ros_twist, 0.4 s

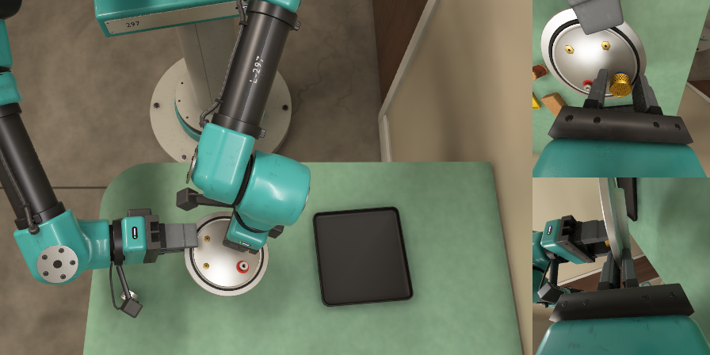R 730 -80 971, 3 96 -29, -1 -29 -96, 8. L 733 3 973, -2 -29 -96, -89 43 -11, 41. Camera 944 11 1769, -34 6 -94, 18 98 -1

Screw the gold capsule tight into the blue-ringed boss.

right_twist: {linear: {x: 0.000, y: 0.000, z: 0.000}, angular: {x: 0.00, y: 0.00, z: 0.00}}
right_gripper: {position: 0.000}
left_twist: {linear: {x: 0.000, y: -0.001, z: -0.001}, angular: {x: 0.05, y: 0.57, z: 1.92}}
left_gripper: {position: 0.041}
